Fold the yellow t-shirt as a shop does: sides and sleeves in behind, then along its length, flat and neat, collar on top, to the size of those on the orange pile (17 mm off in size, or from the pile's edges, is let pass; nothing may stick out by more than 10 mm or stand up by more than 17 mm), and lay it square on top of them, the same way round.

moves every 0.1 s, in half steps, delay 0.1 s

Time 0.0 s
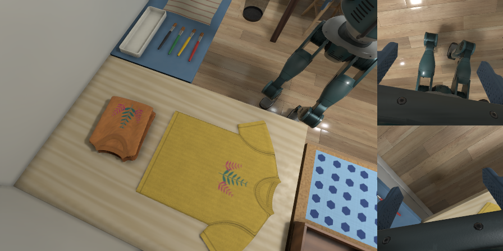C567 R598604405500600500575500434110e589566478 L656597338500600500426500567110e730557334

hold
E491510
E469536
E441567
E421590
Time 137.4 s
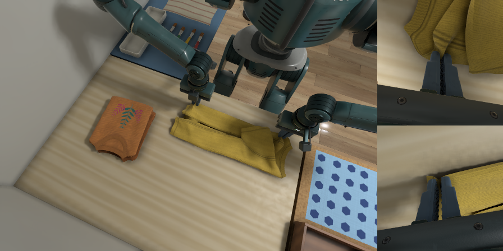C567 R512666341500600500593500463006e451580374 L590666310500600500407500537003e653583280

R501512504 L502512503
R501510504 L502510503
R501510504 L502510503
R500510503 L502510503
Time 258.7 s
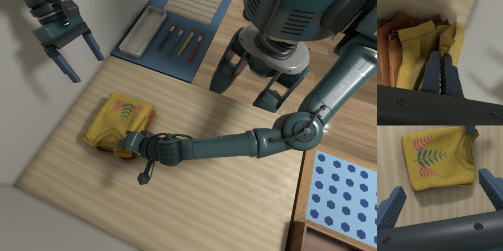C567 R436610335528588462475469408101e453582420 L451649294422558525445418517004e567605291

L506512497
L509520494500500503500
L509524492
L507526493
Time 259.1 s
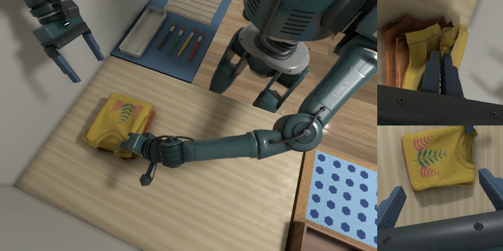C567 R436610335528588462475469408101e453582420 L452652294422557525446418518004e568607290

L506522494
L503518497
L499514499
L496510501
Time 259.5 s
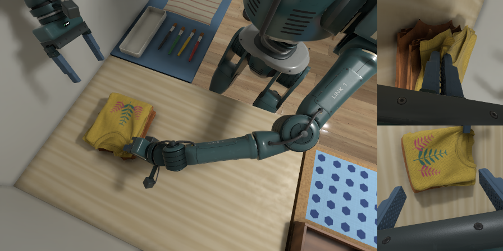C567 R436610335528588462475469408101e453582420 L453656293421557525446418517004e569610292

L493506501
L493502501
L492500503
L492500503
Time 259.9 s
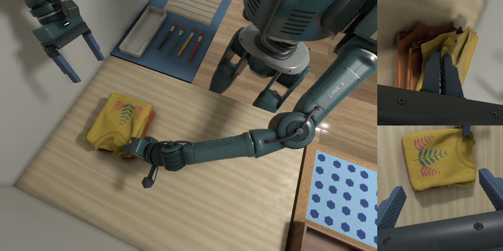C567 R436610335528588462475469408101e453582420 L451657293421557525446418517004e567611293

L492500503
L492500503
L492500503
L492500503
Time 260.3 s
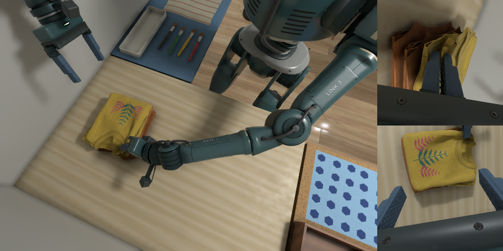C567 R436610335528588462475469408101e453582420 L450657294421557525446418517004e565610295

L492500503
L492500503
L492500503
L492500503
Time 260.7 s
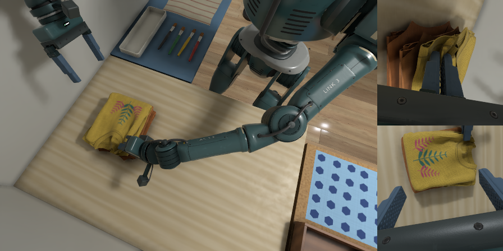C567 R436610335528588462475469408101e453582420 L448657294421557525446418517004e563610297

L492500503
L490500504
L492500503
hold
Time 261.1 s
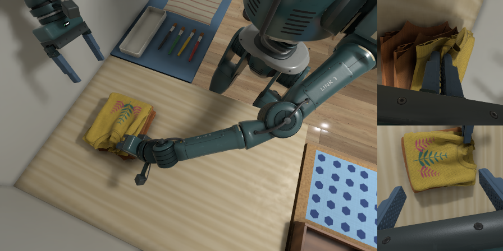C567 R436610335528588462475469408101e453582420 L446657295421557525446418517004e560609300

hold
hold
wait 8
L499502499500500497500
hold
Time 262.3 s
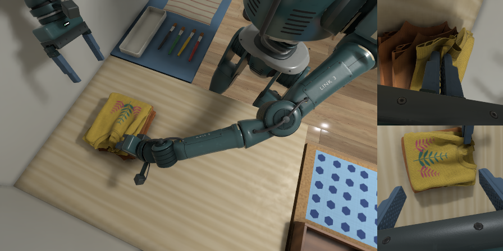C567 R436610335528588462475469408101e453582420 L446657295422557525446418517004e560609301

L499502501
hold
L500504500
L500504500
hold
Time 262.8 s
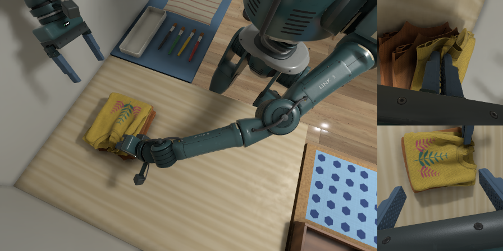C567 R436610335528588462475469408101e453582420 L446658295422558525445418517004e559609301

L500500500
hold
hold
hold
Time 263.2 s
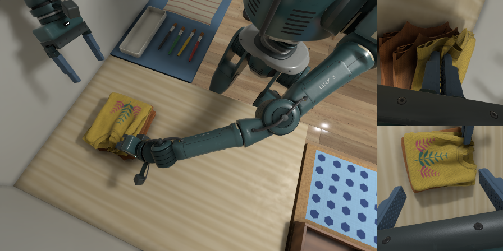C567 R436610335528588462475469408101e453582420 L446658295422558525445418517004e559609301

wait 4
L503502500
L506502500
L507502499
L507502499
hold
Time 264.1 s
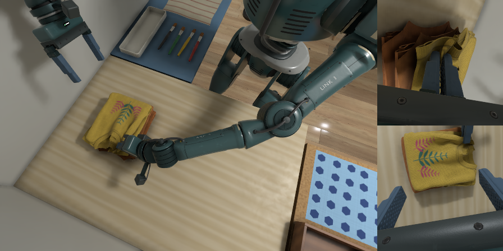C567 R436610335528588462475469408101e453582420 L447658295422558525445418517004e560609300

L504502499500498500500
L507502499
L507502499500500500500
L507502499
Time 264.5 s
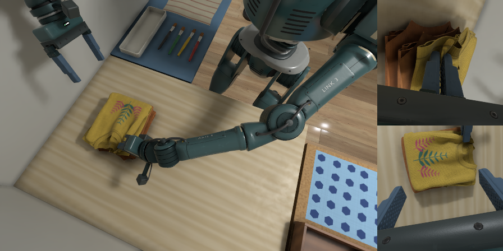C567 R436610335528588462475469408101e453582420 L448658295422557524445418517004e562610298

L507502499
L507502499
L506502500
L506502500
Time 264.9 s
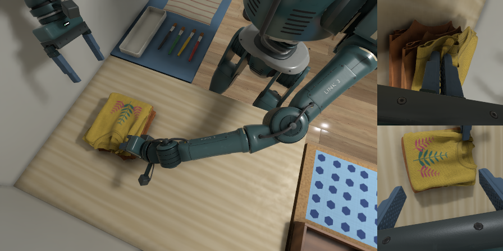C567 R436610335528588462475469408101e453582420 L449658294422557524445418517004e564610296

L506502497
L506502497
hold
hold
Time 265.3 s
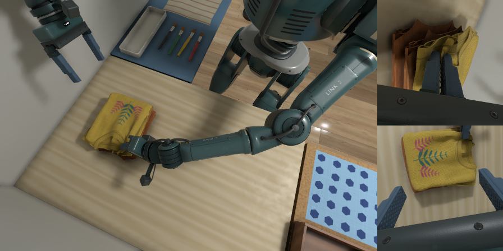C567 R436610335528588462475469408101e453582420 L450658294422557524445418517004e565610295

hold
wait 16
R500502497501506499500
R499506493501512496500
R497510489503518492500
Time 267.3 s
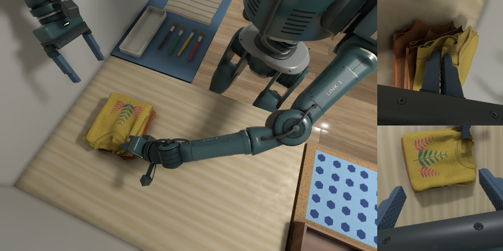C567 R436610335528588462473469409101e453582420 L450658294422557524445418517004e565610295

R497512486504522490500
R497514483506524489500
R497514483506524489500 L500500500
R496514484504524490500
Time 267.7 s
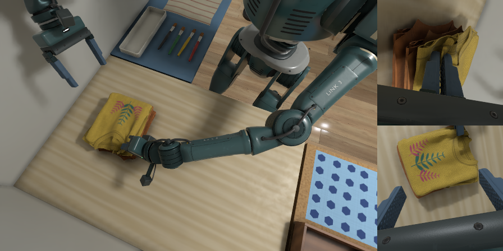C567 R435612332528587460457474413101e453583419 L450658294422557524445418517004e565610295

R496514484504526490500
R497514486503526489500 L500498500
R496514484503524489500
R496514484504524490500
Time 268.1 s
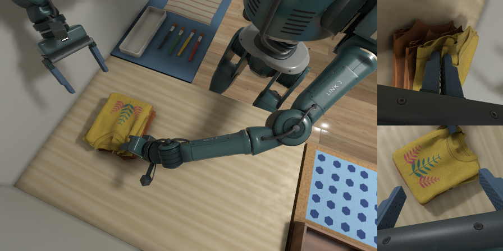C567 R435615329528586458440481422101e453584417 L450658294422557524445418517004e565610295

R496514484504524490503 L500498500
R494516486504526490500
R494516486506526489500 L500498500
R494516486506524489500 L500498500
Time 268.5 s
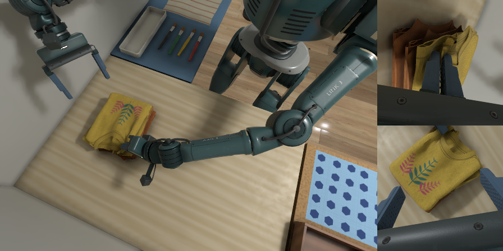C567 R434618326527586456428488432104e454585415 L450657294422557524445418517004e565610295

R494514486504524490500 L501496499
R494516486503524489500
R494516486503524489500 L500498500
R494516486501524487500 L500498500
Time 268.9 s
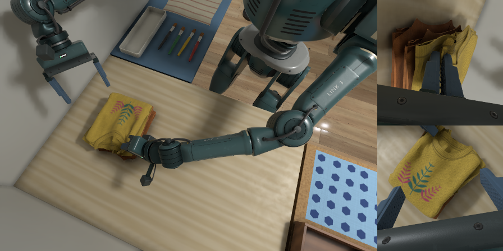C567 R433621323526585454416497446104e454586413 L450657294422557524445418517004e566610294

R493514484499524487500
R493512487497524486500 L500498500
R493512487497524486500 L500498500
R493514487499524487500 L500496500
